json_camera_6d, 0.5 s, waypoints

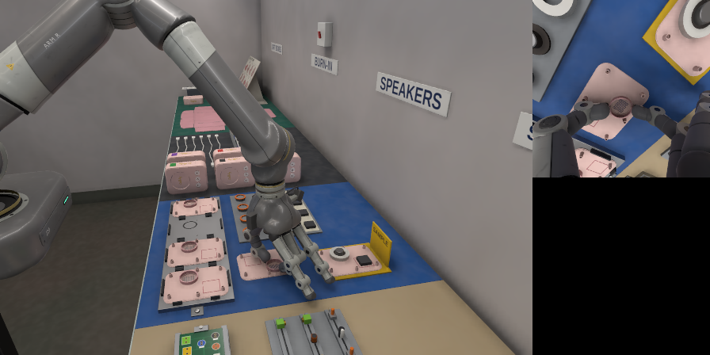R 19 194 782, 6 92 38, 70 23 -67, 33, tips 0 -30 157, 30 124 158, 0 26 160, -30 123 158. Base. Camera 1307, -2 -91 -41
{"arm": {"position": [0.019, 0.194, 0.782], "rotation": [0.710, -0.305, 0.635, 0.702, 0.233, -0.673], "gripper": 0.033, "thumb": [0.000, -0.030, 0.157], "index": [0.030, 0.124, 0.158], "middle": [0.000, 0.026, 0.160], "ring": [-0.030, 0.123, 0.158]}, "base": [0.000, 0.000, 0.000]}

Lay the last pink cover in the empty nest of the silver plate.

{"arm": {"position": [0.015, 0.172, 0.775], "rotation": [0.667, -0.320, 0.673, 0.743, 0.214, -0.635], "gripper": 0.016, "thumb": [0.000, -0.026, 0.156], "index": [0.030, 0.108, 0.168], "middle": [0.000, 0.021, 0.158], "ring": [-0.030, 0.109, 0.169]}, "base": [0.000, 0.000, 0.000]}
